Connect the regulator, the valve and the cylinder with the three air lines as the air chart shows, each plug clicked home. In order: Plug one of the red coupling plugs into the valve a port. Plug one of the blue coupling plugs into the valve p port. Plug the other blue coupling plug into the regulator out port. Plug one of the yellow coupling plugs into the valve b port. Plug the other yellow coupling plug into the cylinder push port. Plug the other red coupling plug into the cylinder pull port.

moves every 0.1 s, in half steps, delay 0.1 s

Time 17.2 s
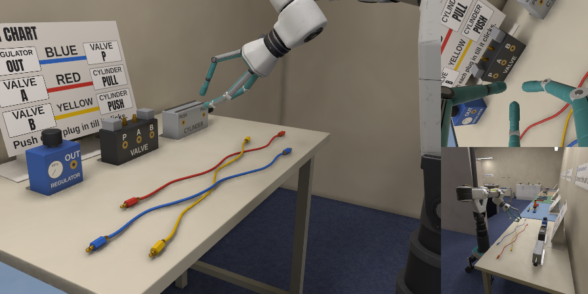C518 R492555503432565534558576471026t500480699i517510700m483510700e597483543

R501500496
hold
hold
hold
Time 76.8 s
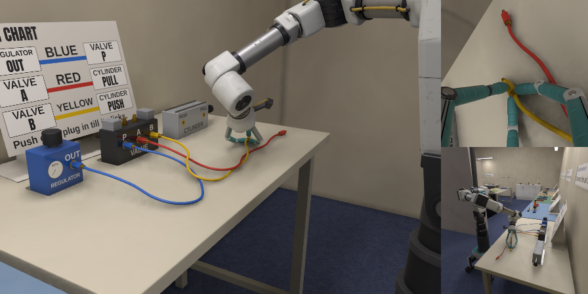C518 R521596554518563575485577438010t500483700i509502697m492502697e572498533

hold
hold
hold
R496474499
R492452499502496501500
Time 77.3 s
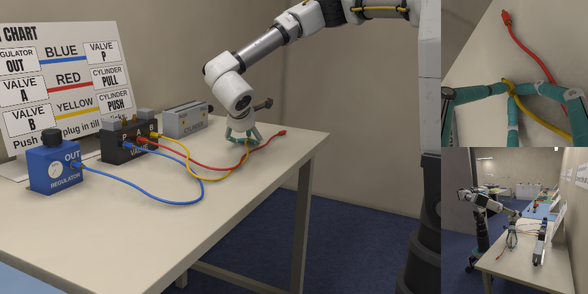C518 R521596554518563575485577438010t500483700i509502697m492502697e572498533

R488444498502484501500
R488456498504472501500
R488470498504460501500
R487480499506454502500e535462515
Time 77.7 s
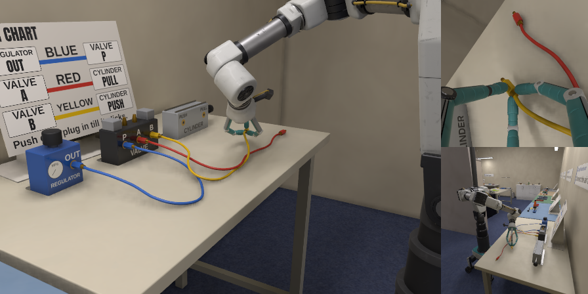C518 R519589555512563577489578438011t500483700i509502697m492502697e575493534

R485484499506450502500
R481484499506450502500
R478488500504450501500
R476488501504450501500
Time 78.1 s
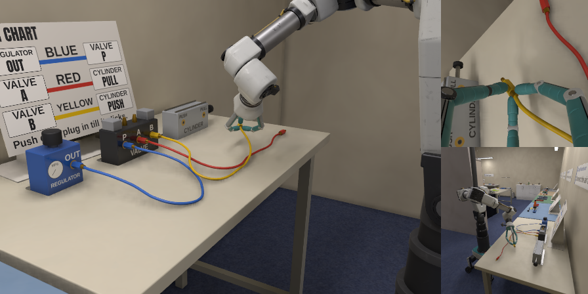C518 R515586555490560579505580440011t500483700i509502697m492502697e580487537

R478492502504450501500
R477492504506450502500e551476517
R477494504506450502500
R473494503506450502500e561496519
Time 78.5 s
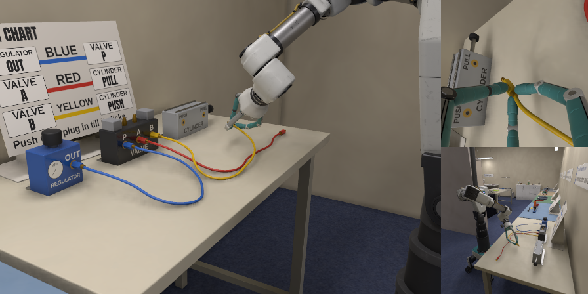C518 R509585556467558574521581446011t500483700i509502697m492502697e588483540

R473496503506450502500e583516530
R473496504506450502500e600536534
R474498507505450504500e606550530
R471498508505452504500e603550527
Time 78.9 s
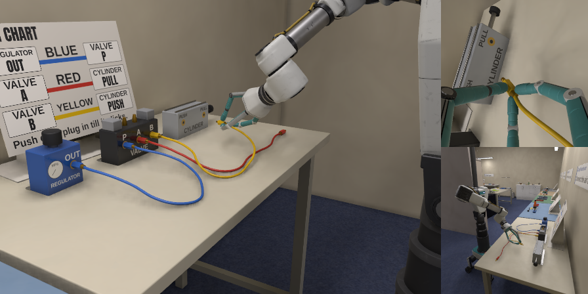C518 R503585556447556564535583456011t500483700i509502697m492502697e600484544

R456502513503456503500e577554517
R439504515504462501500e543552510
R426506519504474501500
R430510516502484501500
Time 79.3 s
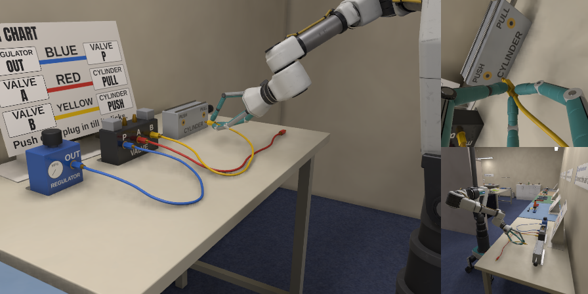C518 R496585557431554549543584468011t500483700i509502697m492502697e613492547

R449508510501492503500
hold
hold
hold
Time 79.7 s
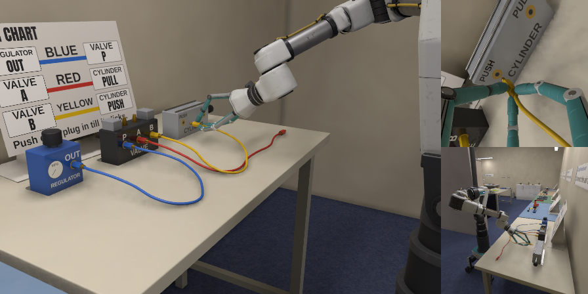C518 R486587559428553545545585472010t500483700i509502697m492502697e609495547

hold
hold
R491498501500496500500
R482498508500494500500e500508500
R474498512500494500500e494510500
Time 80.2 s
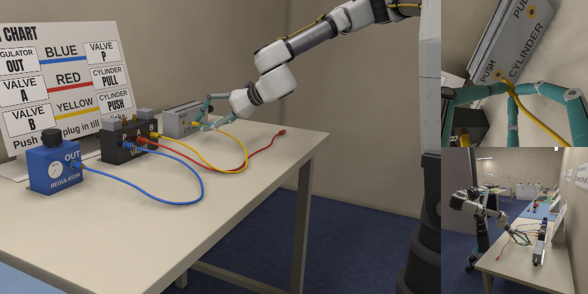C518 R485587560427553544545585473010t500483700i509502697m492502697e608496547

R473496513e494514500
R476494512
R479492509
R479490509
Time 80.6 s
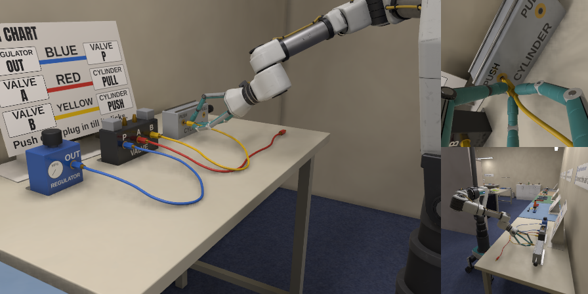C518 R481587562426553542546585473010t500483700i509502697m492502697e607497547

R479488509
R482490508
hold
hold
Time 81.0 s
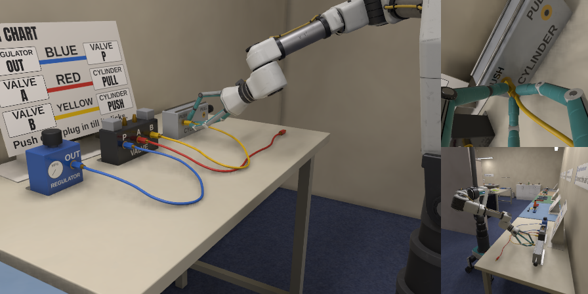C518 R479586563426553542546585473010t500484699i509504697m492504697e606497546

R486492508i484494494m515494494
R481490510
R476488512
R473486515i485493494m515492494
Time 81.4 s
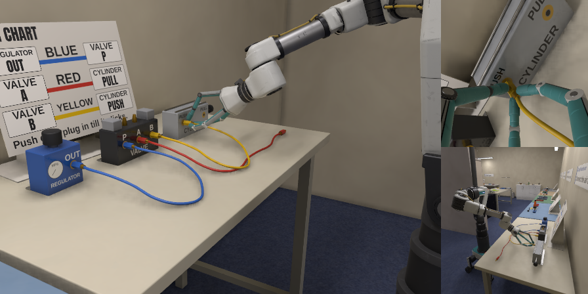C518 R478586563426553542546585473011t500484699i508505697m491505697e605497546

R472484517
R470484516
hold
R479488511
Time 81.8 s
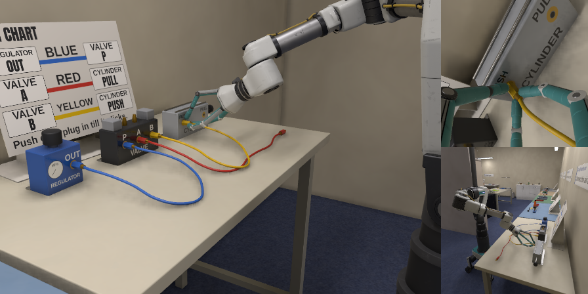C518 R477585564427554542547584473015t500484699i508509697m491510697e604496546

R490494505e498502499
R503500499e510506502
R508504495
R512502492
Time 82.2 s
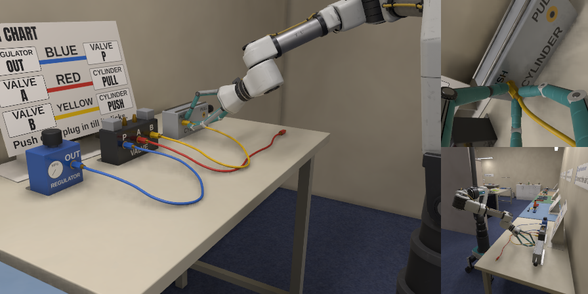C518 R478586564427554542546584473011t500484699i508506697m491506697e604496546

R507498492
hold
hold
Rt500498500i508507503m492507503
Rt500496500i511509503m489509503
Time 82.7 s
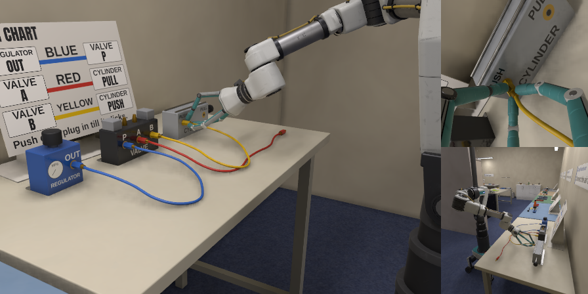C518 R478587564426553542546585474010t500484699i508503697m491503697e605497546

Ri512510503m488510503
Ri505503501m495503501
R504498495i499499500m501499500
R517488489
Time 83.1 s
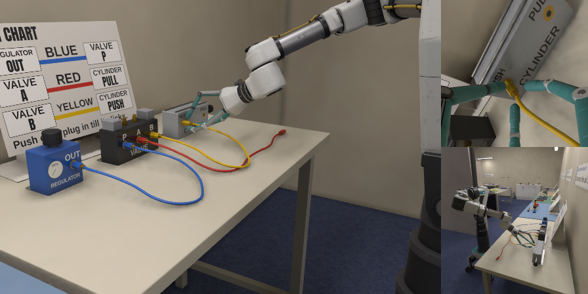C518 R478586564426553542545585474032t500480699i520512700m480512700e605497546

R533474481
R556454472e559472508
R573440470500502500500e573462506
R574446475500512500500e562470505
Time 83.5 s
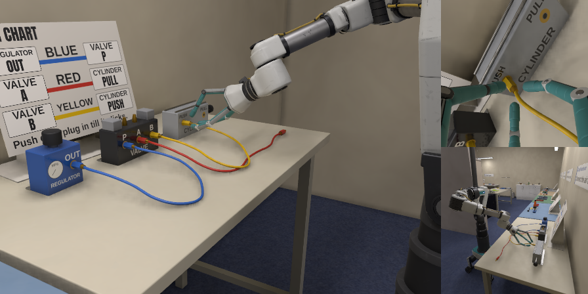C518 R483583561426553542545585473028t500480699i518510700m482510700e610496547

R566464485498524499500e540490502
R546482492496536499500e500502500
R534490496496542499500
R528494494496546499500
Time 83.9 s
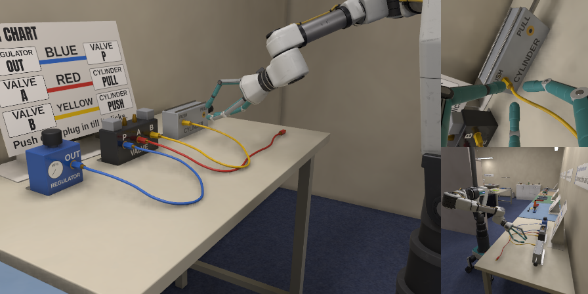C518 R495576559431553549542585468028t500480699i517510700m482510700e618492548

R527494496496548499500
R527496496496550499500
R529494498497550497500
R530496499497550497500e442508490
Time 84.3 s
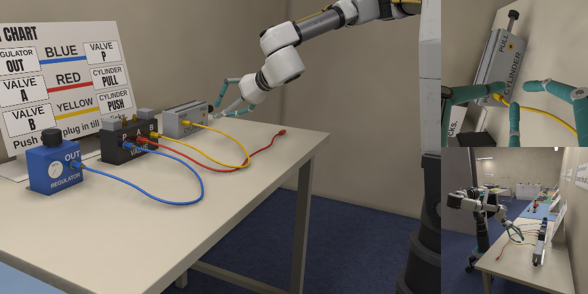C518 R500576560447555564532583455028t500480699i517510700m482510700e611494547

R532496500498550499500e444506489
R534498500498550499500
R536498501496550499500
R535498503496550499500
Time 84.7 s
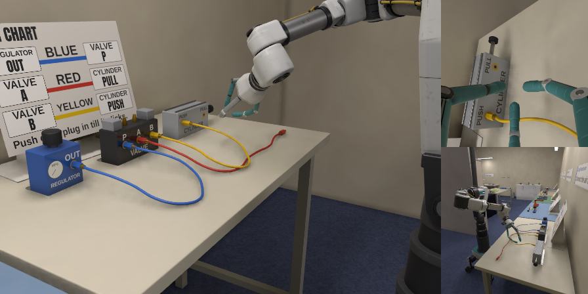C518 R507576561467557575519582446028t500480699i517510700m482510700e601495545

R533498504496550499500
R533500504496548499500
R530500505496548499500e458512486
R528502504496548499500e454496485
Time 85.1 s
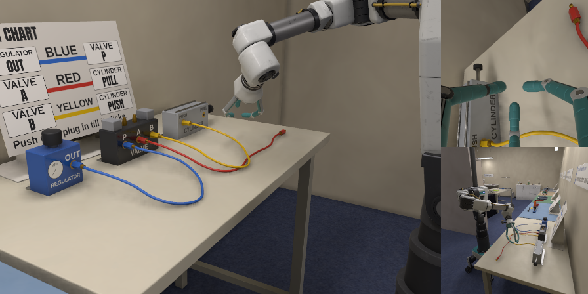C518 R514576562490559580503581441028t500480699i517510700m482510700e594498543

R526502504496550499500e450490481
R525502503496550499500e445482477
R524500505496550499500e447476475
R528504506496548499500e455480478
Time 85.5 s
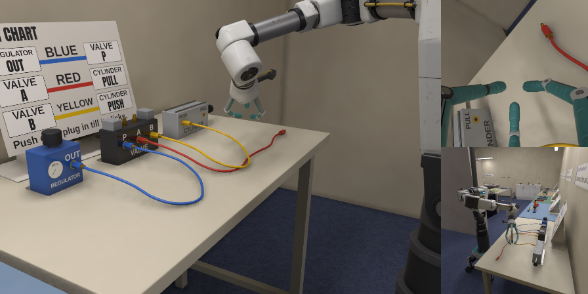C518 R520577564513561578487579440028t500480699i517510700m482510700e586497540

R537508510496546499500e464482482
R561522515496542499500e494496498
R583536517496538499500e522506510
R590548517498532499500
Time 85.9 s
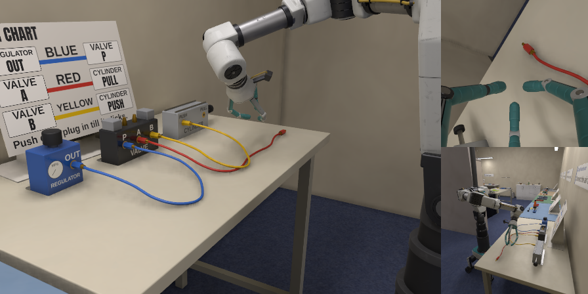C518 R529580565535562570471578445028t500480699i517510700m482510700e581494538

R575548516498526499500
R547534507
R521516502500508500500
hold
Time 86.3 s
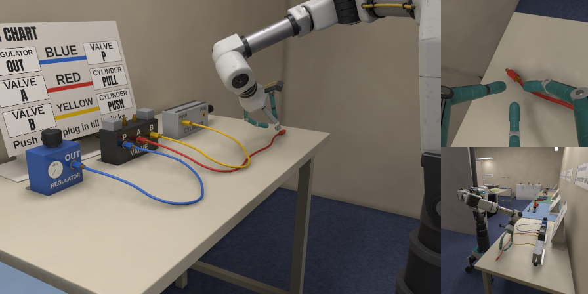C518 R542587568545563563464578449028t500480699i517510700m482510700e585497540

hold
hold
R512506513500498500500t500502500i497498499m503498499
R523516528500494500500t500503499i495497498m506497498
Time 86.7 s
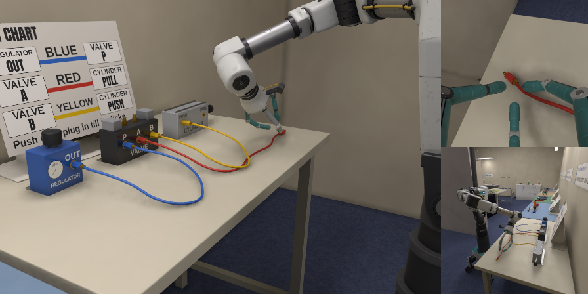C518 R542588567545563563463578449028t500480699i517510700m482510700e585497540

R535526541500492500500t500513496i483490494m518490494
R535532543500492500500t500501500i499499500m502499500
R528534534t500509498i490494497m510494497
R516532521t500495502i508505503m491505503
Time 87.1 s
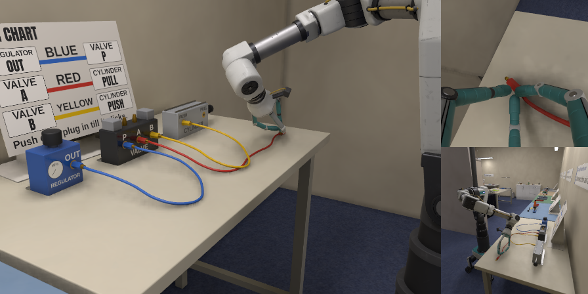C518 R548593575543563565465578447008t500487698i508505697m493504697e591499542

R507522509t500496502
Ri508506503m491507503
hold
hold
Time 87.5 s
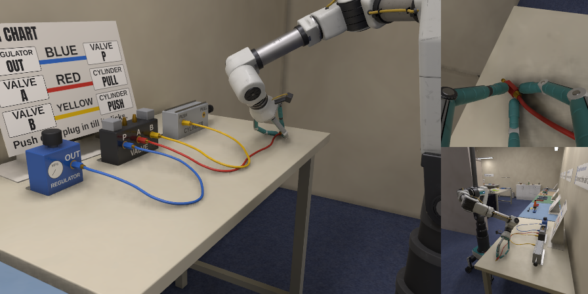C518 R548596576543563565465578447017t500483700i513507698m487506699e591501542

Ri480489492m520489492
hold
Ri483491492m517491492
Rt500502500i484498494m516498494
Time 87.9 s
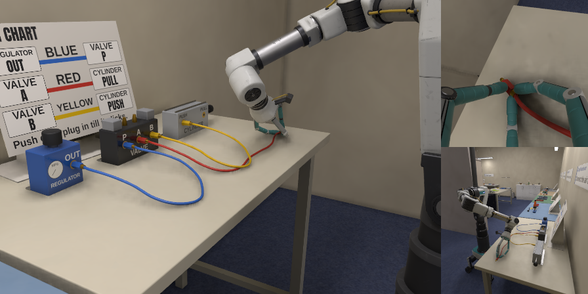C518 R548597577542563565465578447011t500482700i509500697m491500697e591501542

Rt500503499i484500494
hold
Rt500502499
Rt500501500i484498494
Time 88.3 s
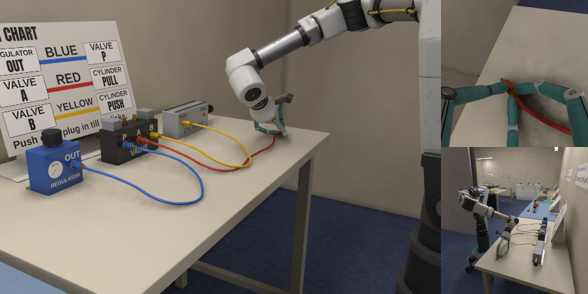C518 R548597576542563565465578447010t500483700i509502697m492502697e591501542

hold
hold
R496474499
R492454499500498500500
